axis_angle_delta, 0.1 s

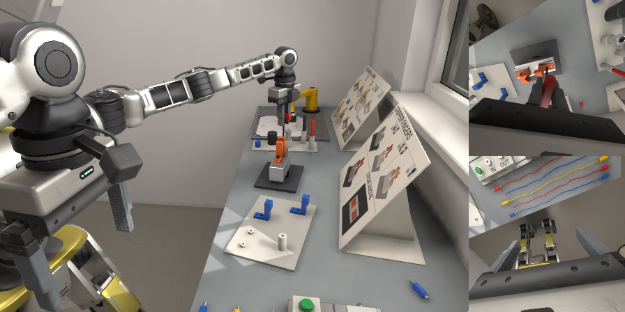R 320 -159 329, 0 0 -100, 0 -100 0, 110. L 395 666 199, 0 0 -100, 49 87 0, 17. Base. Camera 564 -375 577, -29 85 -43, 95 30 -4

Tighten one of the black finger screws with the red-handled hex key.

right position: 0.0 0.0 0.0
left position: 0.0 0.0 0.0; rotation: 0.00 0.00 1.00 26.8; gripper: 0.0
base: 0.0 0.0 0.0
